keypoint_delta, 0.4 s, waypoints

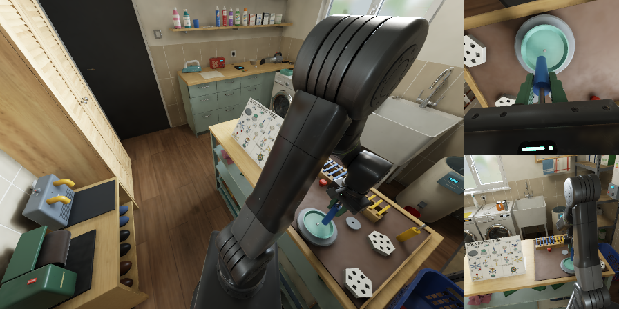R 381 554 300, 0 100 0, -37 0 93, 23. Base. Camera 712, 0 68 74, 100 0 0

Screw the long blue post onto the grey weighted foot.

R480508501496499508502499491 B500500500
